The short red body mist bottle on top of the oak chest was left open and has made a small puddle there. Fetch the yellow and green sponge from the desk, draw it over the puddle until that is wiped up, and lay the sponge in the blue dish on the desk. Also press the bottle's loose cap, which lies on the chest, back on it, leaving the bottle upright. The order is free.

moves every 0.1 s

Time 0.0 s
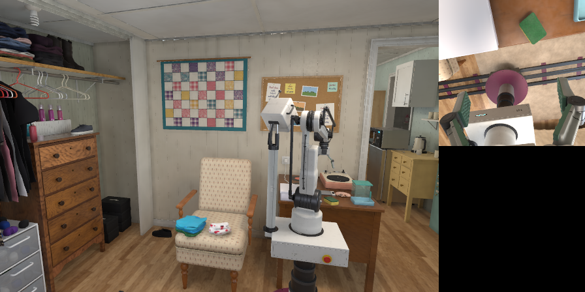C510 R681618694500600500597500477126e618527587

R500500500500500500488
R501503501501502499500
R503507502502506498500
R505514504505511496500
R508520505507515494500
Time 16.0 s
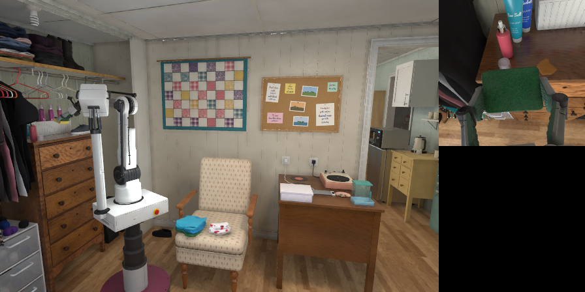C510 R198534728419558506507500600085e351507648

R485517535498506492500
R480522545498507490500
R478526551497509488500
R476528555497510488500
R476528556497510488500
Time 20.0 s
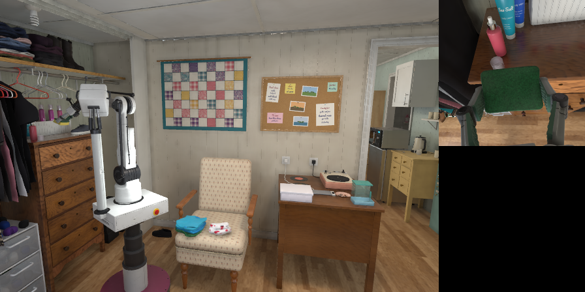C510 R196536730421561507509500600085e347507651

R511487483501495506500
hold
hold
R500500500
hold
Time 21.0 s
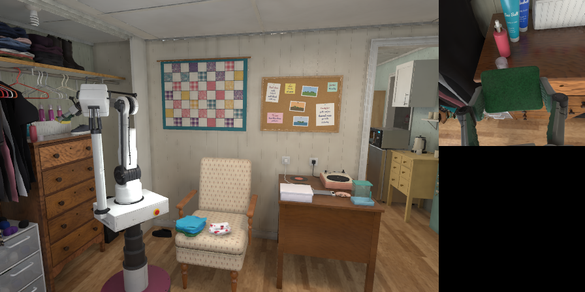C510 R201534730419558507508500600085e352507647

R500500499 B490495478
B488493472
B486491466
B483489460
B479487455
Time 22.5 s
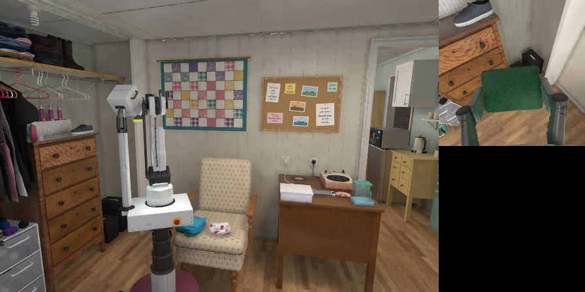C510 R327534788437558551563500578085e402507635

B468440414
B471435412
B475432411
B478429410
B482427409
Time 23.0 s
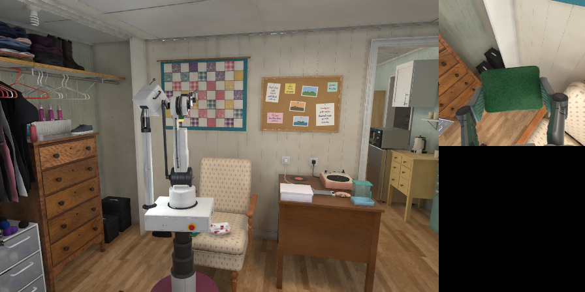C510 R415534796456558569584500554085e437507626

B488425409
B493425409
B497425410
B502427411
B507429412
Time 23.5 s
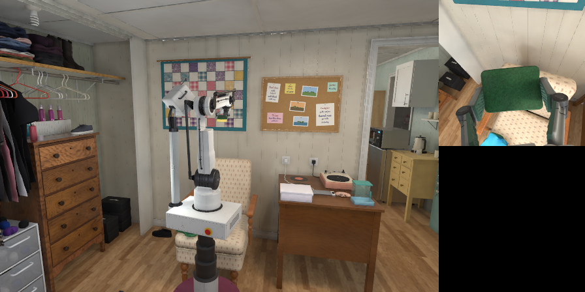C510 R508534787480558579597500525085e474507618

B511432413
B514436416
B517440418
B520445421
B521450424
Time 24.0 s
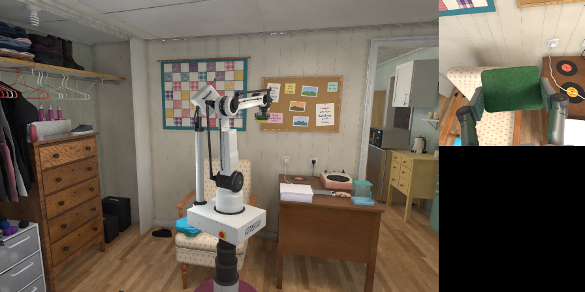C510 R588534763504558581600500495085e506507610

B522455427
B523461431
B522465435
B521469439
B520474443
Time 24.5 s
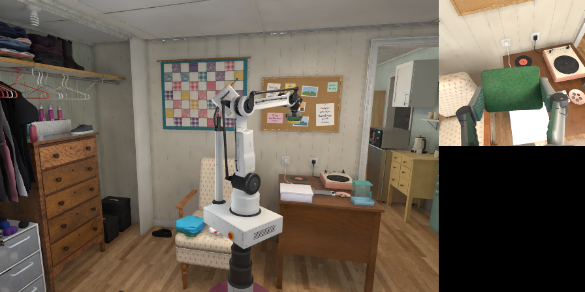C510 R643533735523558578596500472085e529507605

B519478448
B517482454
B515485459
B513488465
B511490470
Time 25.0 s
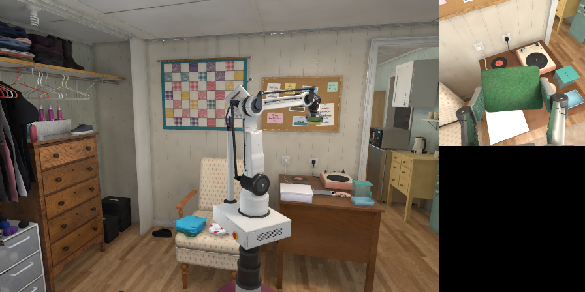C510 R672533715535558574590500457085e540507603

B509492475
B507494481
B505496487
B502498493
hold
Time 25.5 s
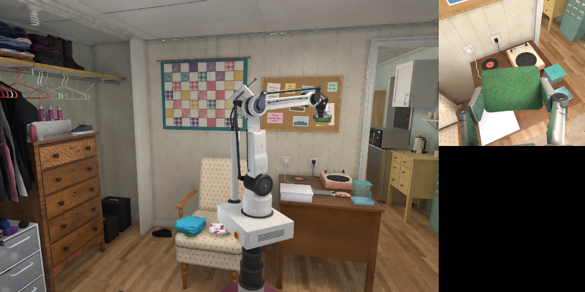C510 R681534707539558572588500453085e544507602

hold
hold
hold
hold
hold
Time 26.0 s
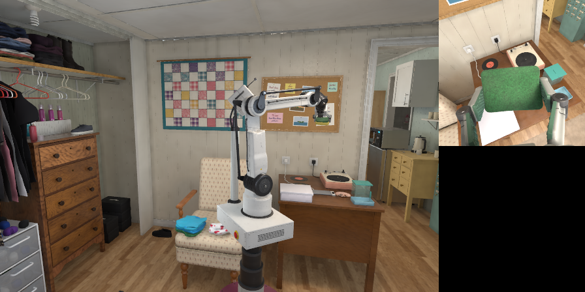C510 R681534707539558572588500452085e544507602

R507509499499499500500
R514520499498499501500
R525535498497498501500
R532545497496497502500
R536552496495496502500
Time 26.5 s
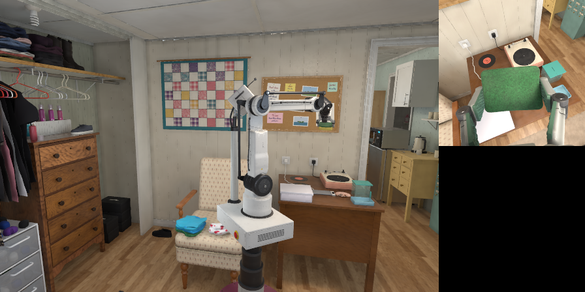C510 R689545707536561571589499455085e550507605

R539555496494496502500
R539556496494497502500
R539556496494497502500
R539556496494497503500
R540556496494496503500
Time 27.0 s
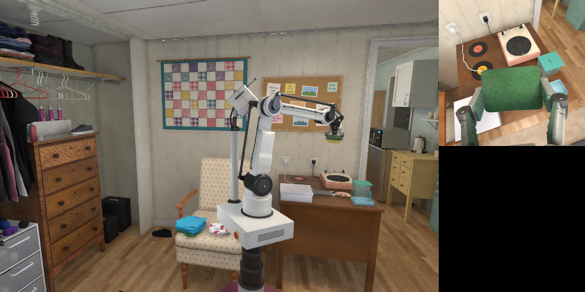C510 R705568705531567568592499460085e567508613

R540557496494496503500
R540557496494496502500
R540557496494497502500
R539556496494497502500
R539556496494497502500
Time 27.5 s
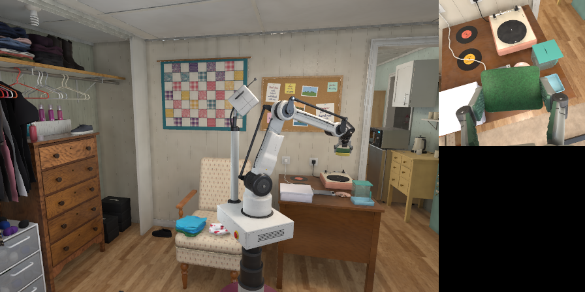C510 R722592704525573564594499465085e589514620

R540556496493497502500
R540556496494496502500
R540556496494496502500
R540556495494496502500
R539556496494497502500
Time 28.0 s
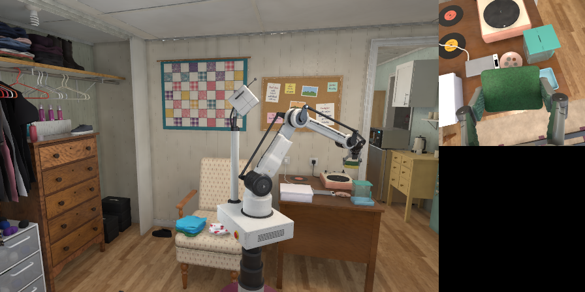C510 R738615702519579559596499470085e610525626

R539557496494497502500
R538557496494497502500
R536559496494497502500
R534560497495497502500
R532561497495497502500
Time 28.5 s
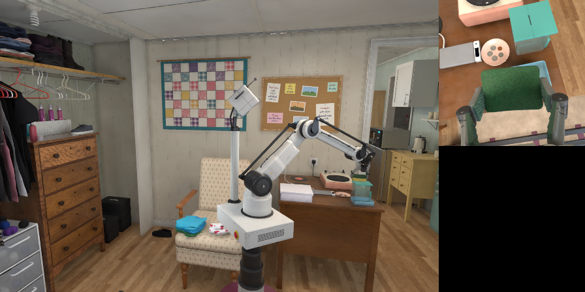C510 R754640701514583553597500475085e630542631

R530561497496497501500
R527560497496498501500
R523557497497498501500
R518548498497499501500
R513536498
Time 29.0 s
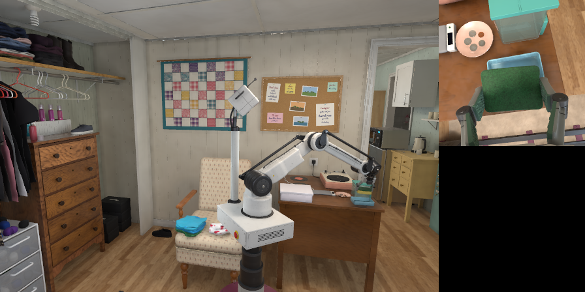C510 R764663700511586550598500478085e644561635

R507521499
hold
hold
hold
R502506508
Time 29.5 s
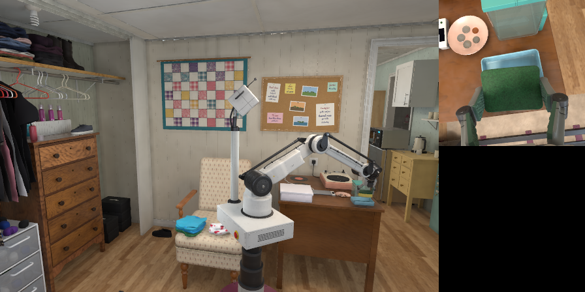C510 R765667700511586549598500478085e647565635

R504513517500499500500
R505523524
R506530525
R504532518
R502532511
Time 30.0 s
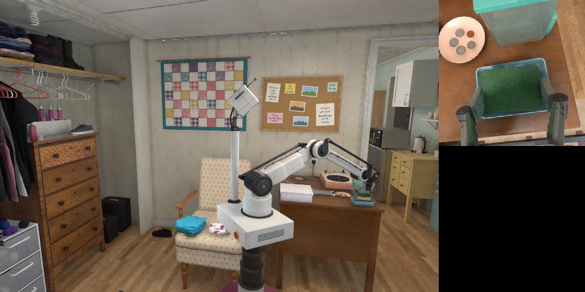C510 R767677708510586549598500479085e650575640

R500529504
R500525500
R500517500
hold
hold
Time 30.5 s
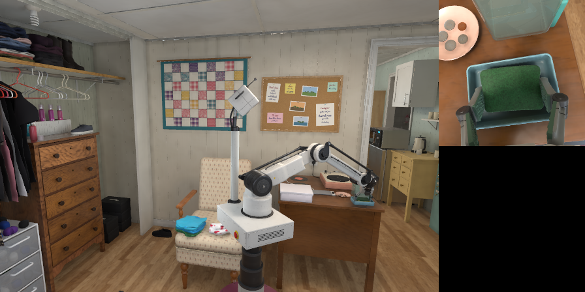C510 R767685709511586549598500479085e652580641

hold
R500501500500500500517
hold
hold
hold
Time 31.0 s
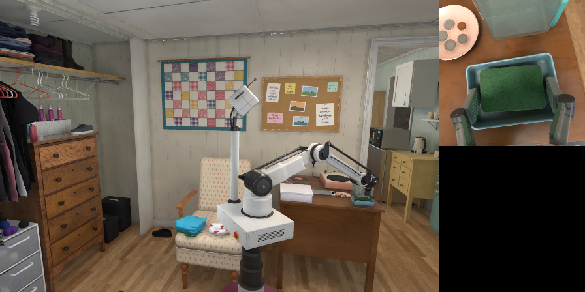C510 R767685709511586549598500479102e652580641

R500498500
R500489500
R500478500
R500466500
R500458500
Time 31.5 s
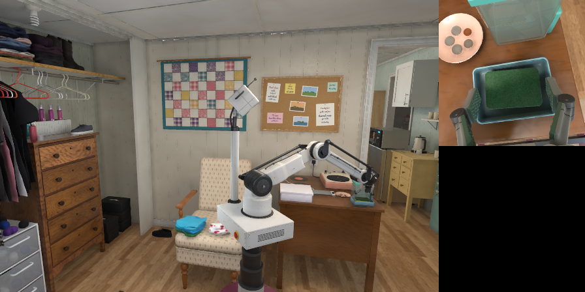C510 R767678709511586549598500479102e651577640

R500447500
R498438499500501500500
R494432498501502499500
R488431497503504498500
R479433496505507496500
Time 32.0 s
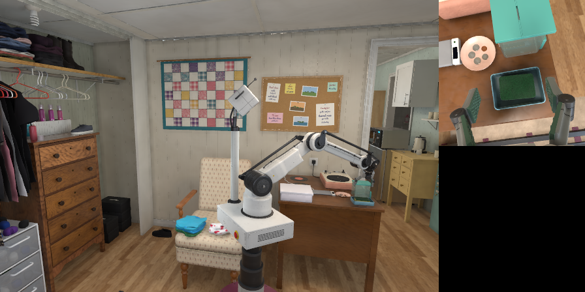C510 R765652708513586550597499476102e644562638

R473436494507510495500
R467437493508512494500
R465438492509513493500
R464439492509513493500
R463439492509513493500
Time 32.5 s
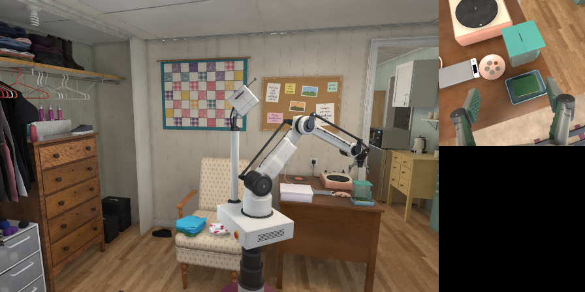C510 R751626705530578556591494459102e623536631

R463439492509513494500
R463439492509513494500
R463440492509513494500
R464440492509513493500
R464440492509513493500
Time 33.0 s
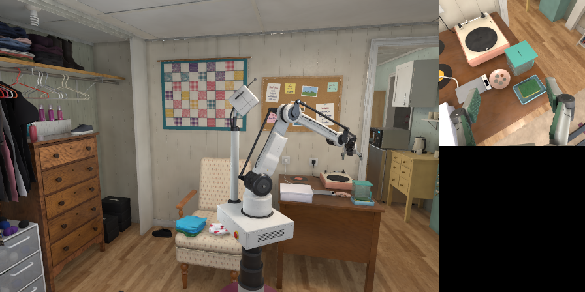C510 R736600702547567558581493442102e598518624

R464439492509513493500
R464439492509513493500
R464439492509513493500
R464439492509513493500
R464439491509513493500
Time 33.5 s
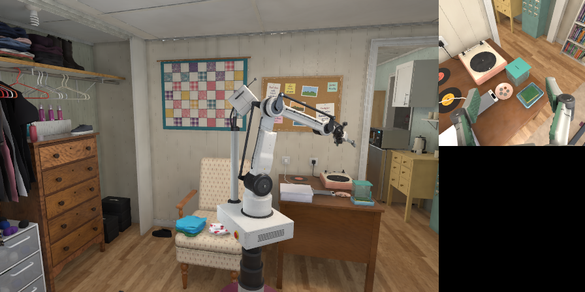C510 R721575698563555555568494427102e572509615

R464439491510513493500
R464439491509513493500
R465441491509513493500
R467444493508512493500
R473454494507510494500
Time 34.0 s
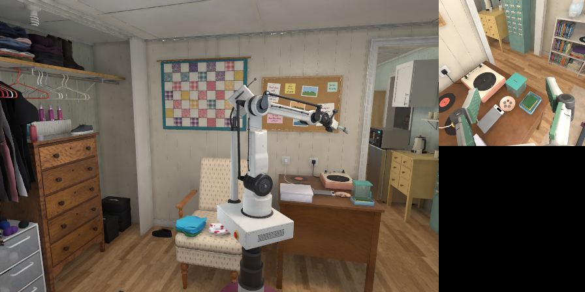C510 R706550694577542548553498415102e549507604

R480465496506507495500
R488479498
R495490499
hold
hold
